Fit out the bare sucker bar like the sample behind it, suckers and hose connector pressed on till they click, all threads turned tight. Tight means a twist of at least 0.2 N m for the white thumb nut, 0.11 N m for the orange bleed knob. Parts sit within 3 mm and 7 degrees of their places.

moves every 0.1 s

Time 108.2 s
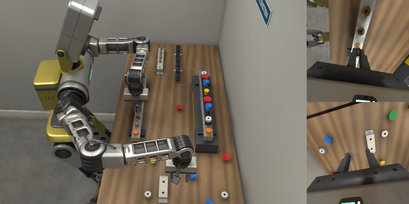C545 R520749390500600500400500506046e449692380 L476755486500600500600500493010e481709558

hold
hold
L500500501
hold
hold
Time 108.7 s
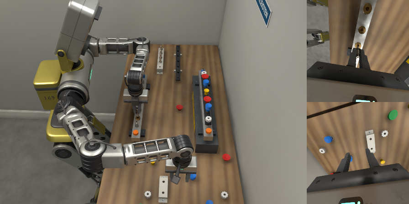C545 R520749390500600500400500506046e449692380 L476755486500600500600500493010e481710557

hold
L500503501
L500505501
L500507500
L500509500
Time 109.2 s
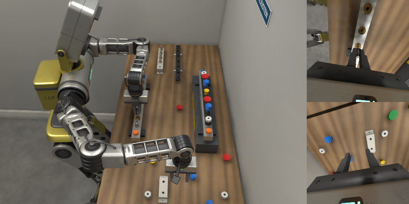C545 R520749390500600500400500506046e449692380 L476757486500600500600500493010e481710557

L500510500
L500511500
L500511500
L500511500
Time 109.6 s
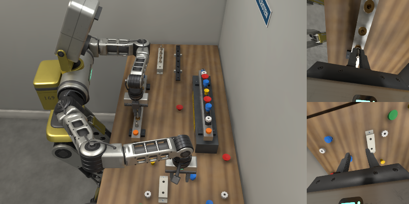C545 R520749390500600500400500506046e449692380 L476762486500600500600500493010e481713558

L500507500
hold
hold
L500501500500500500513
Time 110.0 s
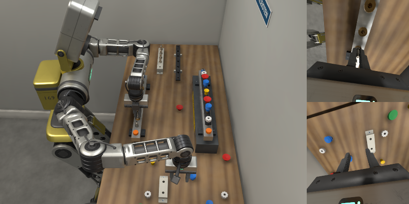C545 R520749390500600500400500506046e449692380 L476763486500600500600500493010e481714558

hold
hold
hold
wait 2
L500484500
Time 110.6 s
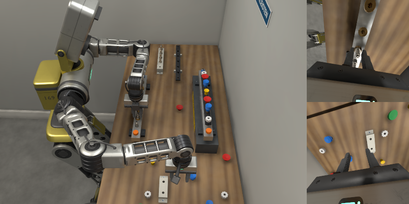C545 R520749390500600500400500506046e449692380 L476763486500600500600500493023e481714558

L501470502500500500509
L503472511
L506484524
L510494540
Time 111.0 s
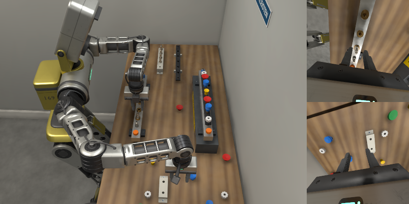C545 R520749390500600501400500506046e449692380 L477753491500600500600500493032e481709562

L513499550
L513502555
L513503556
L514503556
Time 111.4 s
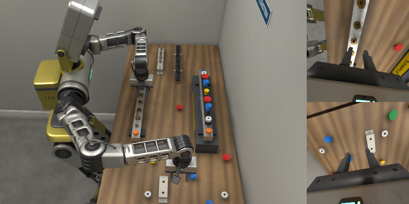C545 R520749390500600501400500506046e449692380 L483754513500600500600500493032e475710584

L514503556
L514502556
L514502556
L514503556
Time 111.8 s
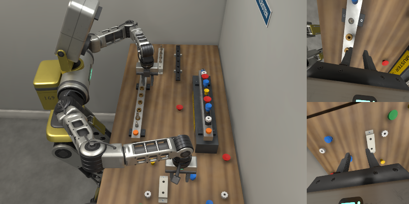C545 R520749390500600501400500506046e449692380 L489755537500600500600500493032e462711604

L514503556
L514503555
L514503555
L514503556
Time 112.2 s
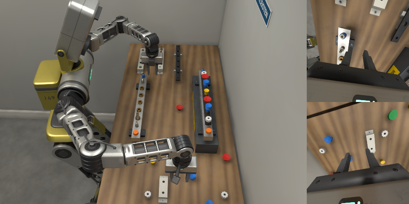C545 R520749390500600501400500506046e449692380 L495756561500600500600500493032e449711616

L514503556
L514502556
L514502556
L514503555
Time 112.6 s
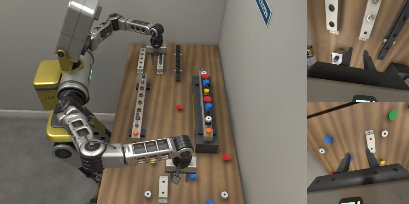C545 R520749390500600500400500506046e449692380 L501757585500600500600500493032e439711621

L513505553e490495505
L511509544e493498503
L508512532
L504519516
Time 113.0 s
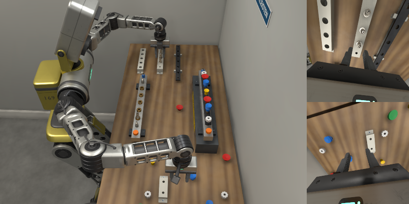C545 R520749390500600500400500506046e449692380 L506761604499600499600500493032e436710623

L501522505
L500520500
L500514499
L500508499
